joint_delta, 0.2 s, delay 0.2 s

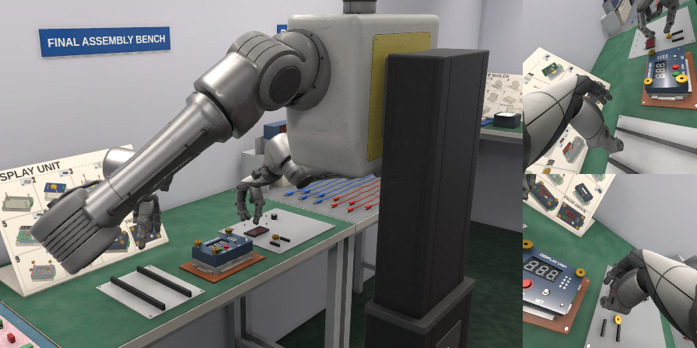R joints 23 36 -73 129 -6 -97 88, 433 -106 890, 0 0 -100, 99 -12 0, 24, tips 15 30 134, 25 71 135, 7 71 135, -11 44 71. L joints 20 52 -47 125 41 -57 13, 506 180 909, 0 0 -100, -64 77 0, 84, tips 11 -1 133, 26 -101 135, 7 -101 135, -11 -43 71. Torso joints 845. Base. Camera -497 898 1418, 64 -72 -28, -75 -66 0

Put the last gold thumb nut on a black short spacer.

R423582522508463540554501t500500500i500500500m500500500r500500500 L500499499498500501499501t500500500i500500500m500500500r500500500
